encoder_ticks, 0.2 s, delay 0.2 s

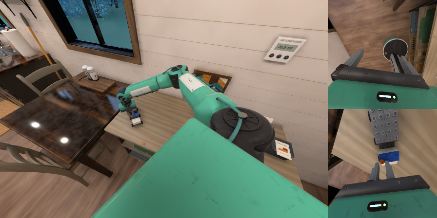R joints 76 36 -102 76 -96 68 65, 662 -259 127, -1 0 -100, -39 -92 0, 18. L joints 144 78 -122 129 111 -100 50, 391 374 500, 0 0 -100, 0 -100 0, 110. Torso joints 771. Base. Head -46 49. Camera 110 -55 796, 46 -47 -75, -72 -70 0
2911,2461,885,2908,950,2816,2782,18,3682,2938,659,3517,3308,913,2614,110,771,0,0,2048,1526,2601

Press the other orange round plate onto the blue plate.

2893,2522,856,3102,860,2795,2889,23,3682,2939,659,3517,3308,913,2615,110,770,0,0,2048,1526,2601
